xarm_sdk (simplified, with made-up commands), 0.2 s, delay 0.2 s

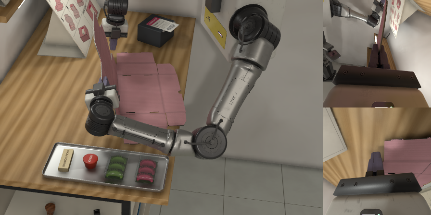R 411 -213 58, 10 -1 -99, -99 9 -11, 0. L 518 179 159, -27 -96 4, 92 -27 -27, 2. Base. Camera 772 1541 1123, -25 -76 -60, -96 27 5
right.set_servo_cartesian([411.1, -212.7, 57.7, -174.0, 0.0, -95.1])
right.set_gripper_position(0)
left.set_servo_cartesian([518.2, 178.8, 158.9, -81.2, 74.1, 172.7])
left.set_gripper_position(20)
base.move(0.0, 0.0, 0.0)

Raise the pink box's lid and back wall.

right.set_servo_cartesian([433.6, -212.6, 57.5, -174.0, -0.1, -93.9])
left.set_servo_cartesian([533.8, 180.7, 159.0, -80.3, 73.8, 174.9])
left.set_gripper_position(0)
base.move(-16.7, 7.1, -1.0)
